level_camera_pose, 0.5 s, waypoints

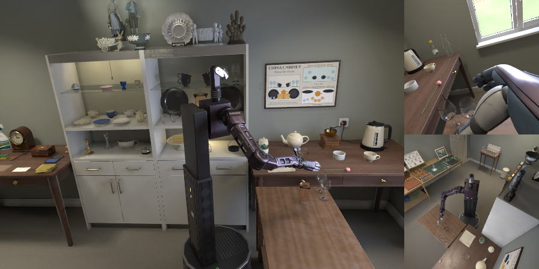R 620 814 1561, 31 54 79, 93 -1 -36, 81, tips 13 -13 102, 18 91 103, 4 91 104, -11 92 101, -23 88 86. Base. Camera 1790, -2 35 94, 100 6 0
R655703640531554579593499464081t500500500i500500500m500500500r500500500l500500500 B500500500

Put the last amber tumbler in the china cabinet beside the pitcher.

R646733631534563570590500457081m500499500l499502498 B500499500
